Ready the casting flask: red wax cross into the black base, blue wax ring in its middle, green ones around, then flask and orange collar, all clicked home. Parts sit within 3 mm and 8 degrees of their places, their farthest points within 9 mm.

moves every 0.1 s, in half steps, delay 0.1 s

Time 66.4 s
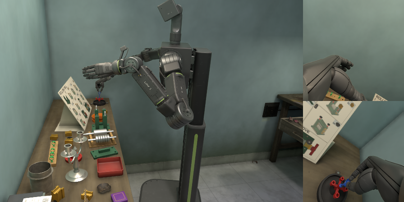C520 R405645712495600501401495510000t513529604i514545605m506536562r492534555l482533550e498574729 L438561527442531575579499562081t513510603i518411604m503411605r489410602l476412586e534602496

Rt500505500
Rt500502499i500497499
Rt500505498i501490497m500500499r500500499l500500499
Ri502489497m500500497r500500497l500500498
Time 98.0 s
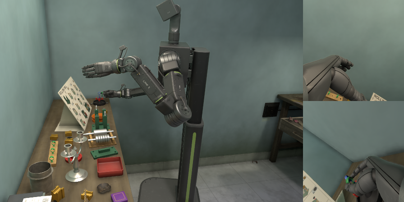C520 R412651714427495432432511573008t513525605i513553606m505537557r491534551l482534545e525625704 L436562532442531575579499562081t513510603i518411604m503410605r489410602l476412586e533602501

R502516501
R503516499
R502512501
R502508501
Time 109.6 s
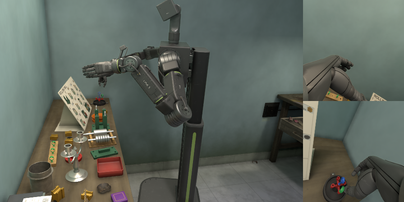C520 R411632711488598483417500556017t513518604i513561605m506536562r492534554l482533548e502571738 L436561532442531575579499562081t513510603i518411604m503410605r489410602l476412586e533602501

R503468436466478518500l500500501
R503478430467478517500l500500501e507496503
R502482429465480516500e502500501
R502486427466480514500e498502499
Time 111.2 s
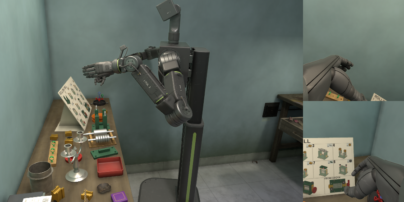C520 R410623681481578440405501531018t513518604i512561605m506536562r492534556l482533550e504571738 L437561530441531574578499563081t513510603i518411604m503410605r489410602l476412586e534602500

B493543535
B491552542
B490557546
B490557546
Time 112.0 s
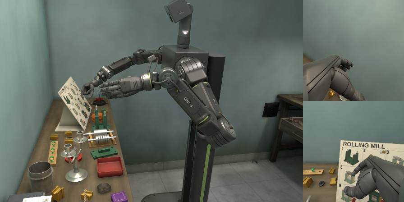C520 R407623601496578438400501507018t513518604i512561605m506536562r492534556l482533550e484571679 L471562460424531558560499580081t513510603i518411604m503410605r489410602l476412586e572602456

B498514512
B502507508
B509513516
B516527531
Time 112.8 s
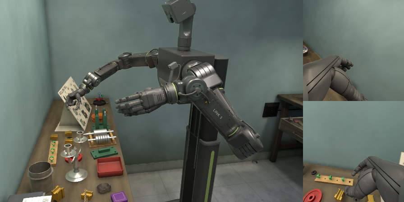C520 R399623551507578438401501490018t513518604i512561605m506536562r492534556l482533550e464571646 L486562423416531544546499589081t513510603i518411604m503410605r489410602l476412586e585602439

B521539545
B515527532
B507514516
hold
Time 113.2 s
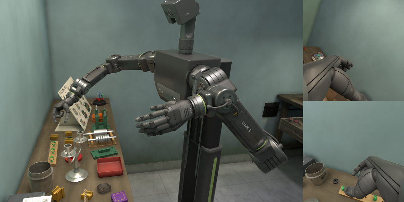C520 R398623516514578440402501478018t513518604i512561605m506536562r492534556l482533550e450571615 L499562399411531534535499594081t513510603i518411604m503410605r489410602l476412586e597602426

hold
hold
hold
hold
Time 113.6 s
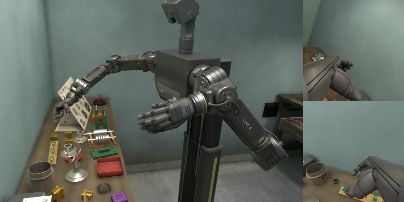C520 R398623518514578439402501478018t513518604i512561605m506536562r492534556l482533550e450571613 L499561402411531533535500594081t513510603i518411604m503410605r489410602l476412586e598602425

hold
hold
hold
hold
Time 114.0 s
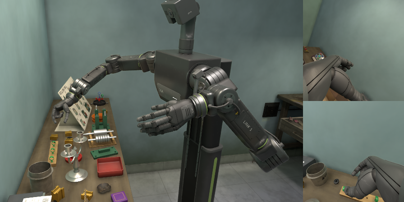C520 R398623517514578439402501478018t513518604i512561605m506536562r492534556l482533550e449571613 L499561400411531533535499594081t513510603i518411604m503410605r489410602l476412586e598602425

hold
hold
R499508493503500499500
R495518487508498497500
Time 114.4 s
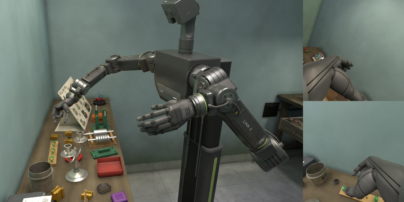C520 R398623517514578439402501478018t513518604i512561605m506536562r492534556l482533550e449571613 L499561400411531533535499594081t513510603i518411604m503410605r489410602l476412586e598602425

R486532477518496493500
R480542470531494489500
R478548465538492488500
R479550461540492487500
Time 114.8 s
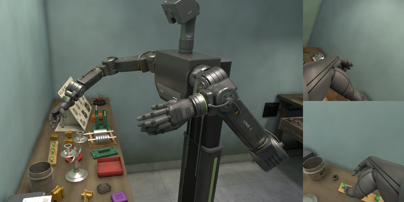C520 R395629513520584450403509476018t513518604i512561605m506536562r492534556l482533550e445573607 L499561400411531533535499594081t513510603i518411604m503410605r489410602l476412586e598602425

R479550461540492487500
R479550461540492487500
R481550464541490489500
R481552464539490490500
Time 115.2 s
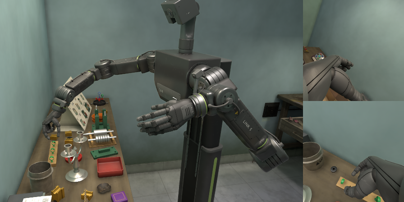C520 R391640506531592476407525475018t513518604i512561605m506536562r492534556l482533550e437575586 L499561400411531533535499594081t513510603i518411604m503410605r489410602l476412586e598602425

R481554464534492492500
R483558469526496494500
R489552480517498496500
R495542491
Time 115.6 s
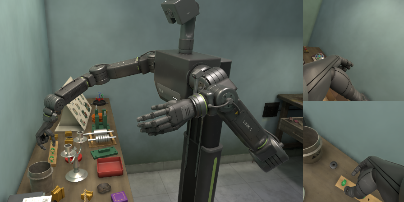C520 R388649501537593493409534476018t513518604i512561605m506536562r492534556l482533550e435578571 L499562400411531533535499594081t513510603i518411604m503410605r489410602l476412586e598602425

R500524500
R501510503501500503500
hold
hold
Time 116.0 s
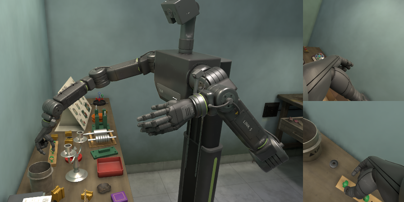C520 R388653500536593495409534477018t513518604i512561605m506536562r492534556l482533550e436581566 L499561400411531533535499594081t513510603i518411604m503410605r489410602l476412586e598602425

hold
R502510501500496500500e501500492
R502520501498494499500
R506532502497492501500
R511538505499494502500
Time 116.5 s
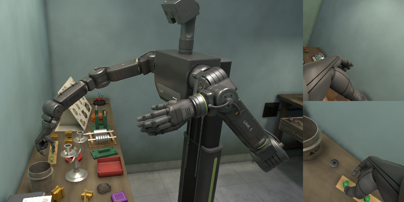C520 R388655500536593496409534475018t513518604i512561605m506536562r492534556l482533550e436581565 L499562400411531533535499594081t513510603i518411604m503410605r489410602l476412586e598602425

R513536505
R511526505500498500500
R507514505
hold
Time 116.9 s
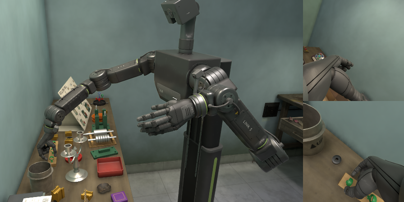C520 R389661500536593497410534472018t513518604i512561605m506536562r492534556l482533550e437584564 L499561400411531533535499594081t513510603i518411604m503410605r489410602l476412586e598602425

hold
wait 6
R501498503t500504500i500496500
hold
Rt500504500i500495500
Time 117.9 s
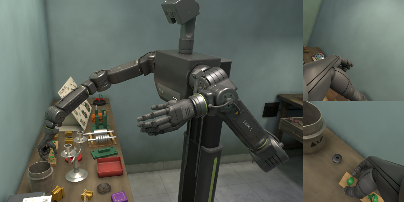C520 R390662501536593496410534472017t513519604i513560605m506536562r492534556l482533550e437584565 L499562400411531533535499594081t513510603i518411604m503410605r489410602l476412586e598602425

Rt499504500i500495500
Ri500495500
Rt500503500i501495500
Rt500501500i500498500
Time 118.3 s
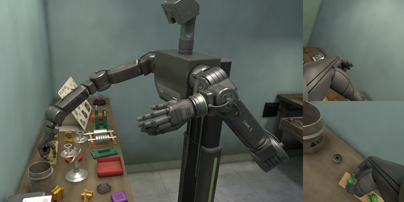C520 R390662501536593496410534472009t512523604i513554606m506536562r492534556l482533550e437584565 L499562400411531533535499594081t513510603i518411604m503410605r489410602l476412586e598602425

Rt501505499i501495499m500500499r500500498l501500499
Rm500500497l501500498
Rt501507498i501494498r500500497
Rm500500497l500500498
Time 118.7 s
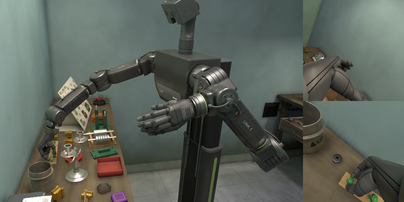C520 R390662501536593496410534472008t513524604i513553606m506536561r492534554l482533549e437584565 L499562400411531533535499594081t513510603i518411604m503410605r489410602l476412586e598602425

Rm500500497r500500498
Rt500505499r500500498l500501498
hold
R501494503
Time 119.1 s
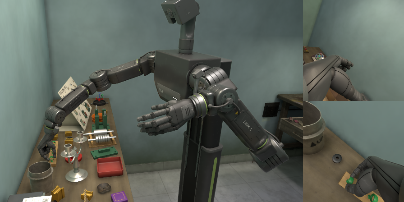C520 R390662501536593496410534472008t513524604i513553605m506537557r492534551l482534546e437584565 L499562400411531533535499594081t513510603i518411604m503410605r489410602l476412586e598602425

R501486503
R503472503t501506499r500501499
R505458504
R514438512500502500500
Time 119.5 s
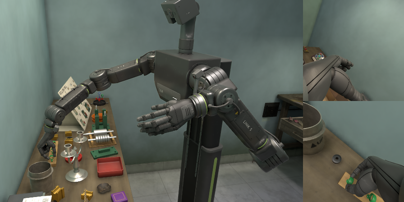C520 R390659501536593496410534472008t513524604i513553605m506537557r492534551l482534546e437582567 L499562400411531533535499594081t513510603i518411604m503410605r489410602l476412586e598602425

R530418526500506500500e489452563
R548400540500510500500e491442583
R559394551500512500500e498440592
R564396553500512500500e507448592
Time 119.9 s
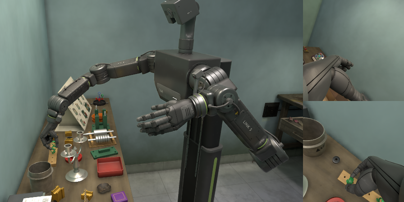C520 R395645505535593495409533476008t513524605i513553605m506537557r492535550l482534546e435573580 L499562400411531533535499594081t513510603i518411604m503410605r489410602l476412586e598602425

R564402553501512498500e510450580
R555416545501510498500
R540440534
R524462521
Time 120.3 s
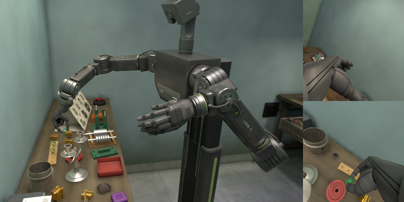C520 R405628513534594492407532482008t513524605i513553605m506537557r492535550l482534546e437566593 L499561400411531533535499594081t513510603i518411604m503410605r489410602l476412586e598602424

R513482510
hold
hold
hold
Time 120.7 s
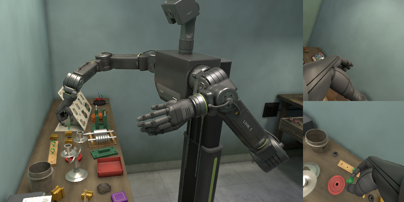C520 R407625515535593492407533483008t513524605i513553605m506537557r492535550l482534546e438565594 L499561400411531533535499594081t513510603i518411604m503410605r489410602l476412586e598602424

B500498498
B498491491
B496480481
B494469471
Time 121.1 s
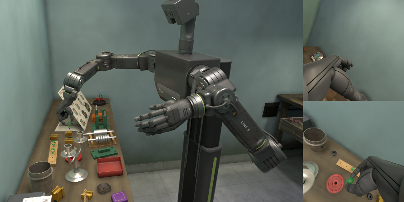C520 R406625521535593492407533485008t513524605i513553605m506537557r492535550l482534546e439565601 L495562404412531536537499593081t513510603i518411604m503410605r489410602l476412586e594602427

B492460462
B490452455
B488446448
B486441443
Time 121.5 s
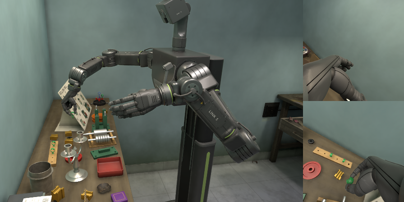C520 R401625555534593488406534496008t513524605i513553605m506537557r492535550l482534546e442565625 L477561429416531545547499588081t513510603i518411604m503410605r489410602l476412586e581602437

R504498502 B485437440
B485435438
B485435437
B485437439
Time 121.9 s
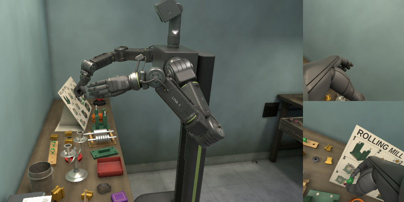C520 R403625616530593481407533515008t513524605i513553605m506537557r492535550l482534546e459565680 L451561477427531561564499576081t513510603i518411604m503410605r489410602l476412586e552602466

B486440443
B488445447
B490452453
B491460461
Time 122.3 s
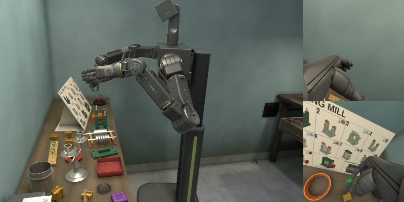C520 R412625658527593477410533528008t513524605i513553605m506537557r492535550l482534546e474565709 L439561514437531571575499566081t513510603i518411604m503410605r489410602l476412586e539602485

B493469470
B496479480
B498489490
hold
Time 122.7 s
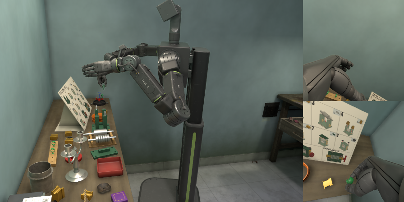C520 R420625681525593474413533535008t513524605i513553605m506537557r492535550l482534546e487565730 L435561535443531576580499560081t513510603i518411604m503410605r489410602l476412586e532602500

hold
hold
hold
hold
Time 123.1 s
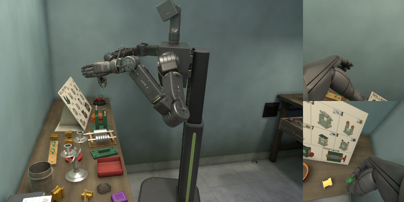C520 R420625680525593475413533535008t513524605i513553605m506537557r492535550l482534546e488565731 L435562534443531576580499560081t513510603i518411604m503410605r489410602l476412586e531602501

hold
hold
hold
R502500501
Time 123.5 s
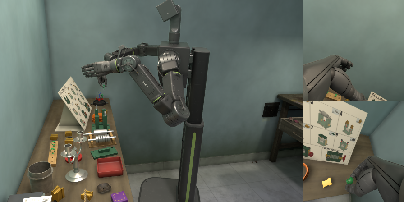C520 R420625680525593475413533535008t513524605i513553605m506537557r492535550l482534546e488565731 L435561534443531576580499560081t513510603i518411604m503410605r489410602l476412586e531602501

R495504511500502500500
R487510525500504500500t502506498i500495499
R470516550500514500500
R456520575500522500500
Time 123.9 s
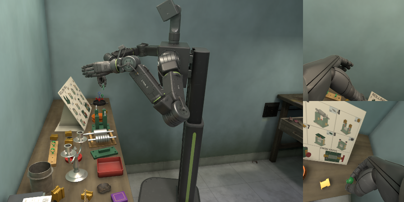C520 R418626683525593474413534537008t514525604i513553605m506537557r492535550l482534546e488565731 L435561534443531576580499560081t513510603i518411604m503410605r489410602l476412586e531602501

R442520597500530500500
R435516607500536500500
R433502613499538502500
R437498608501536503500t499505499
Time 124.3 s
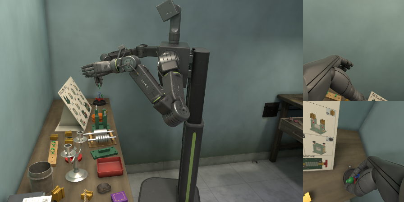C520 R408630699521593470422534552007t514525604i513554606m506537557r492535550l482534546e487567729 L435561534443531576580499560081t513510603i518411604m503410605r489410602l476412586e531602501

R456526579501530503500e471510477
R475562548502520501500
R490572520502512501500
R497558507
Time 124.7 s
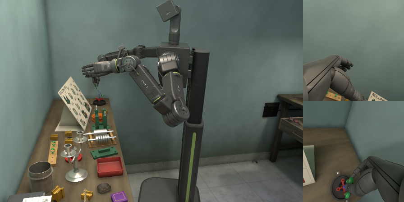C520 R400636712515593466431534564008t513525604i513553606m506537557r492535550l482534546e483569726 L435562534443531576580499560081t513510603i518411604m503410605r489410602l476412586e531602501

R502532501
hold
hold
hold
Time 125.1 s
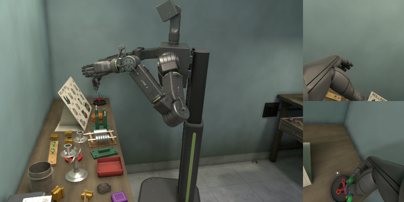C520 R399642713515593467432534565008t513525604i513553606m506537557r492535550l482534546e482572724 L435561534443531576580499560081t513510603i518411604m503410605r489410602l476412586e531602501

hold
R502506501
R502514501501500503500
R503524499503500503500
R503532499505500504500
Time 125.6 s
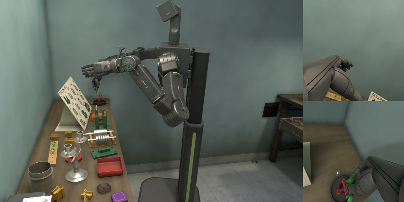C520 R399643713514593467432533565008t513525604i513553606m506537557r492535550l482534546e482573724 L435561534443531576580499560081t513510603i518411604m503410605r489410602l476412586e531602501

R501534498505500504500
R501534498505500504500
R502530501
R502524501
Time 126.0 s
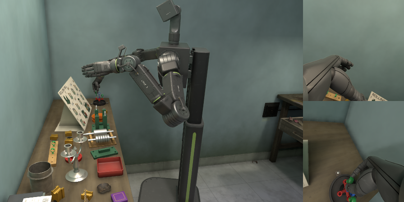C520 R399649713512594470431530566008t513525604i513553606m506537557r492535550l482534546e482576723 L435561534443531576580499560081t513510603i518411604m503410605r489410602l476412586e531602501

R502518501
R503514499
hold
hold
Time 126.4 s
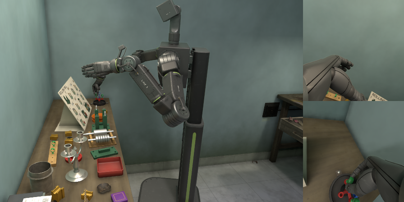C520 R399653712512595470431529566008t513525604i513553606m506537557r492535550l482534546e481578722 L435561534443531576580499560081t513510603i518411604m503410605r489410602l476412586e531602501

R502500501
hold
hold
Rt499504500i501495499
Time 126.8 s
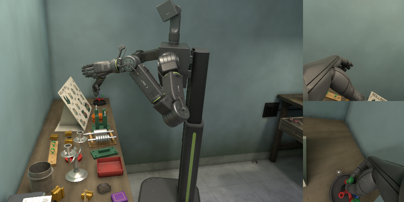C520 R399653713512595470431529566008t513525604i513553606m506537557r492535550l482534546e481578721 L435561534443531576580499560081t513510603i518411604m503410605r489410602l476412586e531602501

Rt500501500i500498500
Rt501500500i500501500
Rt501499500i500502500
Rt500498500i500502500
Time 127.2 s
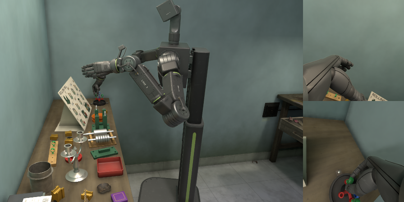C520 R399653713512595470431529566009t513524605i513554606m506536557r492535550l482534546e481578721 L435561534443531576580499560081t513510603i518411604m503410605r489410602l476412586e531602501

Rt500497500i500503500
Rt500495500i500505500m500500501r500500501l500500501
Rt500497500m500500502r500500502
Rm500499503r500500503l500500502
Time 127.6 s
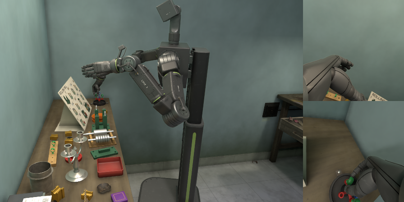C520 R399653713512595470431529566015t513520605i513559606m506536557r492534551l482534546e481578721 L435561534443531576580499560081t513510603i518411604m503410605r489410602l476412586e531602501

Rt499500500m500500504
hold
R502496501503500503500r500500502l500500501
R503494499507500505500l500500501
